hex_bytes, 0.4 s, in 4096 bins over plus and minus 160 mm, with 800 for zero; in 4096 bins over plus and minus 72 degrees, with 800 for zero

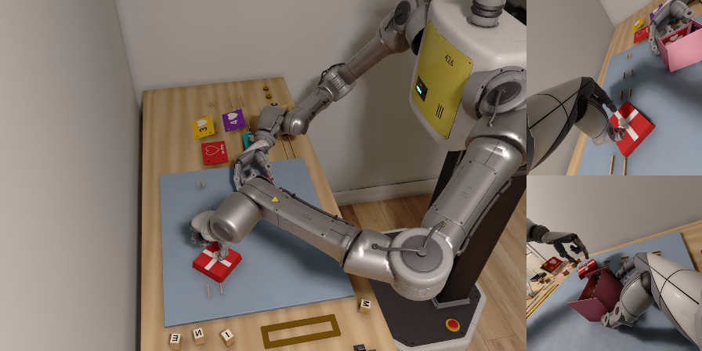R -21 903 922, 25 47 -85, -96 3 -27, 48, tips 11 6 134, 17 93 136, 7 48 68, -11 47 60. L -116 873 691, 0 100 0, 66 0 -76, 22, tips 14 -25 134, 17 -77 136, 7 -47 80, -11 -43 72. Base. Camera 942, 0 68 73, 100 0 0

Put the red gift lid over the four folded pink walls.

800800800800800800AE08008008008008008008008008008008008007F07FC8F780A80B800CB6800800800800800800800800800800800800800800800
